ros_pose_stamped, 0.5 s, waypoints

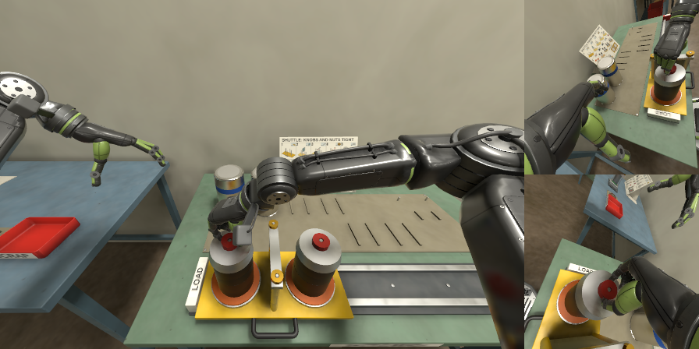R 373 82 249, 2 0 -100, 33 94 0, 22, tips 14 21 125, 17 72 126, 6 45 69, -10 41 62, -21 40 55. L 480 333 370, -19 -15 -97, -64 77 1, 96, tips 15 24 116, 21 -118 116, 4 -119 118, -13 -119 114, -28 -116 94. Base. Head 0 34. Camera 112 3 621, 82 0 -57, 0 -100 0
right_pose: {position: {x: 0.3735, y: 0.0816, z: 0.2494}, orientation: {x: 0.169, y: 0.986, z: -0.001, w: 0.008}}
right_gripper: {position: 0.0223}
right_thumb: {thumb_x: 0.0142, thumb_y: 0.0211, thumb_z: 0.1250}
right_index: {index_x: 0.0168, index_y: 0.0718, index_z: 0.1255}
right_middle: {middle_x: 0.0061, middle_y: 0.0452, middle_z: 0.0693}
right_ring: {ring_x: -0.0099, ring_y: 0.0415, ring_z: 0.0620}
right_little: {little_x: -0.0211, little_y: 0.0404, little_z: 0.0553}
left_pose: {position: {x: 0.4803, y: 0.3329, z: 0.3696}, orientation: {x: 0.338, y: -0.933, z: 0.038, w: 0.115}}
left_gripper: {position: 0.0960}
left_thumb: {thumb_x: 0.0148, thumb_y: 0.0242, thumb_z: 0.1160}
left_index: {index_x: 0.0213, index_y: -0.1182, index_z: 0.1164}
left_middle: {middle_x: 0.0037, middle_y: -0.1188, middle_z: 0.1177}
left_ring: {ring_x: -0.0127, ring_y: -0.1189, ring_z: 0.1144}
left_little: {little_x: -0.0282, little_y: -0.1157, little_z: 0.0936}
base: {forward: 0.0000, left: 0.0000, turn_left: 0.000}
head: {pan: 0.001, tilt: 0.600}

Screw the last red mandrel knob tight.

right_pose: {position: {x: 0.3727, y: 0.0814, z: 0.2501}, orientation: {x: 0.169, y: 0.986, z: -0.001, w: 0.008}}
right_gripper: {position: 0.0293}
right_thumb: {thumb_x: 0.0099, thumb_y: 0.0164, thumb_z: 0.1244}
right_index: {index_x: 0.0201, index_y: 0.0759, index_z: 0.1256}
right_middle: {middle_x: 0.0061, middle_y: 0.0452, middle_z: 0.0685}
right_ring: {ring_x: -0.0099, ring_y: 0.0415, ring_z: 0.0622}
right_little: {little_x: -0.0208, little_y: 0.0404, little_z: 0.0553}
left_pose: {position: {x: 0.4800, y: 0.3328, z: 0.3698}, orientation: {x: 0.338, y: -0.933, z: 0.038, w: 0.115}}
left_thumb: {thumb_x: 0.0144, thumb_y: 0.0236, thumb_z: 0.1161}
left_middle: {middle_x: 0.0041, middle_y: -0.1196, middle_z: 0.1171}
left_little: {little_x: -0.0281, little_y: -0.1158, little_z: 0.0937}
head: {pan: 0.003, tilt: 0.600}
